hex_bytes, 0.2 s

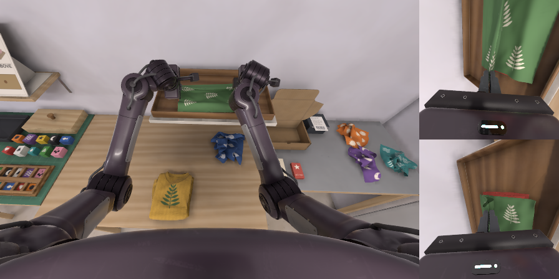R 128 422 556, 0 71 70, 1 70 -71, 2. L -126 422 557, 5 71 70, 0 70 -71, 2. Base. Head 0 55. Camera 1643, 0 82 57, 100 0 0

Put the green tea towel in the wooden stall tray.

8098207F87EC8007FEFFF7F981F7FD7EB8017FDFFF800800800800800
